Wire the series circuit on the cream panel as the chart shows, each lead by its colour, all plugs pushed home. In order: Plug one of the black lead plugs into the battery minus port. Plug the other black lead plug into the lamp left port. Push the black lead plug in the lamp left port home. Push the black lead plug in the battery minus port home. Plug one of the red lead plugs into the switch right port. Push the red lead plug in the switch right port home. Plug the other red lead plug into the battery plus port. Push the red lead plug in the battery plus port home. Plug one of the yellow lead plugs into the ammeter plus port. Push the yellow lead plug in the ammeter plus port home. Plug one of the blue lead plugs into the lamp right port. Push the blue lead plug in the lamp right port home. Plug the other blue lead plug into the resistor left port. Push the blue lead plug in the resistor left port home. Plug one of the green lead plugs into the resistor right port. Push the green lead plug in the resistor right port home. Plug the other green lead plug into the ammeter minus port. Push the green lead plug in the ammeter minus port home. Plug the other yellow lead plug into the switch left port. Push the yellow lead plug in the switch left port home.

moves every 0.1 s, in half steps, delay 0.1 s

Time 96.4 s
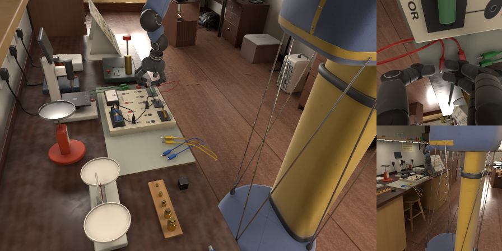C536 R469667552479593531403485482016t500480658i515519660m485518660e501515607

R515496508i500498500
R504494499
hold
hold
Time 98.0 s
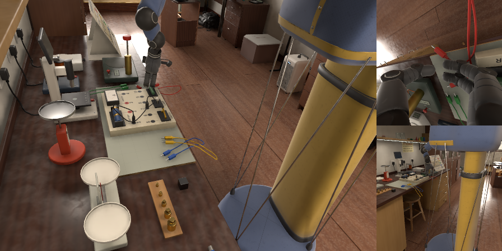C536 R470664552490592537510538408014t500480659i515516659m485518660e494511600

R505496496515418463500i500503501
R503496497514418461500i500503501e474484468
R505494496514418461500i500501501m500502501
R503494495512418459500
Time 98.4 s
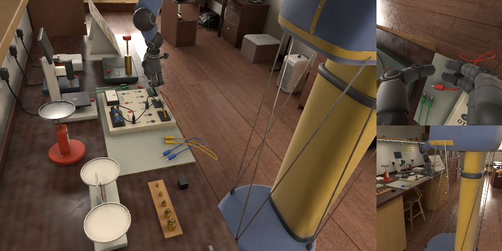C536 R470663552493591540569533436015t500480659i515519660m485517659e490508594

R503494495512420459500i500499500m500502501
R501492498510420460500e491506482
R501492498509420458500e494510487
R502494499509422456500e488502480
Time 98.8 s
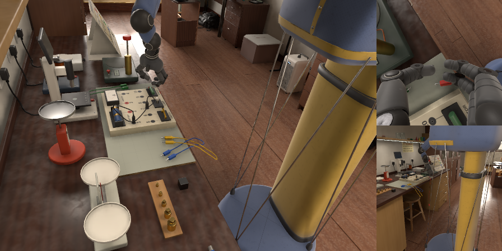C536 R471662552497590543599509488015t500480658i515518660m485518660e487507590

R501494496507422457500
R503494497507422457500
R503492497504422455500e480484466
R501492498504422455500
